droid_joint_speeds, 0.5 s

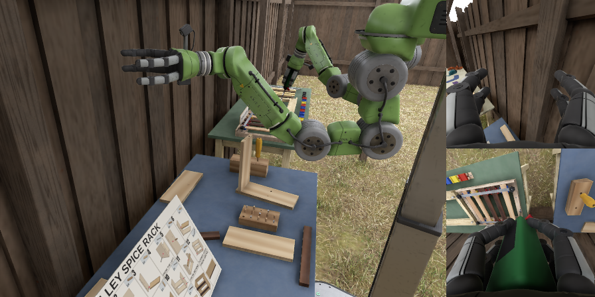R joints 28 12 70 51 123 146 -6, 568 -444 432, 32 -14 -94, -15 97 -20, 18, tips 19 -17 145, 18 17 145, -18 18 146, -18 -18 145. L joints 26 -14 83 68 114 66 -77, 523 584 659, 44 90 3, 90 -44 2, 113, tips 18 65 146, 18 -64 147, -18 -64 147, -18 65 147. Torso joints 837. Base. Camera -22 1040 790, 50 -75 -43, -83 -56 3

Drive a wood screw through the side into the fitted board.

[-0.05, -0.01, 0.02, 0.00, -0.04, 0.01, 0.02, 0.98, 0.000, 0.000, 0.000, 0.000, 0.000, -0.002, 0.000, 0.000, 0.000, 0.000, 0.000, 0.000, 0.04, 0.04, -0.03, -0.05, 0.05, -0.04, 0.02, 0.10, 0.000, 0.000, 0.000, 0.000, 0.000, 0.000, 0.000, 0.000, 0.000, 0.000, 0.000, 0.000, 0.000, -0.069, -0.206, -0.250]
